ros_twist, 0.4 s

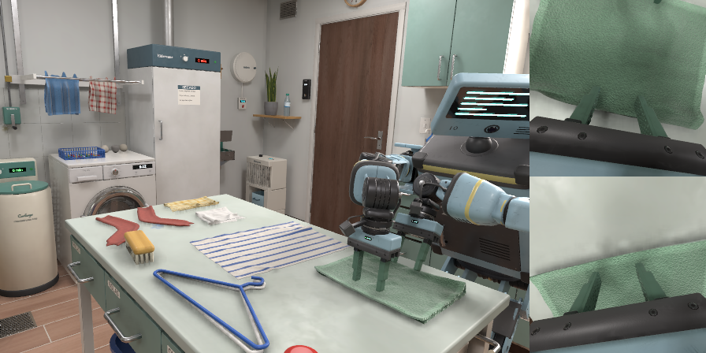R 661 -4 895, 6 -1 -100, 0 -100 1, 55. L 487 -8 893, 45 1 -89, 0 -100 -1, 55. Base. Camera 1388 460 1300, -64 -74 -20, -76 65 3

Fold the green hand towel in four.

right_twist: {linear: {x: 0.001, y: 0.000, z: -0.030}, angular: {x: 0.02, y: -0.01, z: 0.00}}
right_gripper: {position: 0.055}
left_twist: {linear: {x: 0.005, y: -0.001, z: -0.021}, angular: {x: 0.00, y: 0.00, z: 0.00}}
left_gripper: {position: 0.055}
cmd_vel: {linear: {x: 0.000, y: 0.000}, angular: {z: 0.000}}
